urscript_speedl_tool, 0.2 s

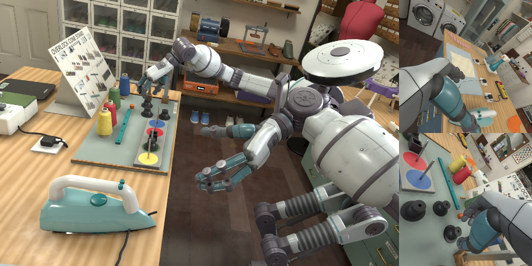R -134 563 1237, -25 95 19, -75 -6 -66, 42, tips 21 26 153, 33 89 155, 9 89 155. L 79 360 518, -89 43 13, 3 -22 97, 119, tips 21 14 152, 30 -130 154, 6 -130 154. Base. Camera 1523, 9 51 85, 98 -18 0

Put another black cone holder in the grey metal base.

speedl(in_tool([-0.004, 0.005, -0.001, 0.00, 0.00, 0.00]), a=5) # right
rq_move(164) # right
set_thumb([0.000, 0.000, 0.000]) # right
set_index([0.000, 0.000, 0.000]) # right
set_middle([0.000, 0.000, 0.000]) # right
speedl(in_tool([0.000, 0.000, 0.000, 0.00, 0.00, 0.00]), a=5) # left
rq_move(0) # left
set_thumb([0.000, 0.000, 0.000]) # left
set_index([0.000, 0.000, 0.000]) # left
set_middle([0.000, 0.000, 0.000]) # left
set_base([0.000, 0.000, 0.00])
